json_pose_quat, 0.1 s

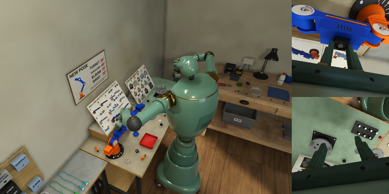R 436 -240 248, 1 1 -100, -89 45 0, 65. L 278 508 188, 33 18 -93, -47 88 0, 29. Base. Camera -745 946 1354, 65 -45 -62, -57 -82 -1
{"right": {"position": [0.436, -0.240, 0.248], "rotation": [0.005, -0.524, 0.852, 0.003], "gripper": 0.065}, "left": {"position": [0.278, 0.508, 0.188], "rotation": [0.185, -0.236, 0.953, 0.048], "gripper": 0.029}, "base": [0.000, 0.000, 0.000]}

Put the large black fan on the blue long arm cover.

{"left": {"position": [0.278, 0.508, 0.190], "rotation": [0.172, -0.237, 0.955, 0.044], "gripper": 0.000}, "base": [0.000, 0.000, 0.001]}
